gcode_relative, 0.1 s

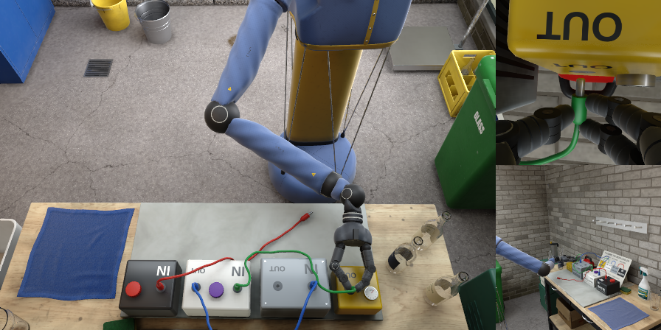R 1021 -100 148, 97 -10 -22, 11 99 1, 7, tips 0 -16 176, 15 16 178, -15 12 178. Base. Camera 1317 -385 1283, -53 -1 -85, 2 100 -2

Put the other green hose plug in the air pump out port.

G91 G1 X-2.8 Y-0.8 Z-2.3 A-0.4 B-4.0 C-0.3 S0.0
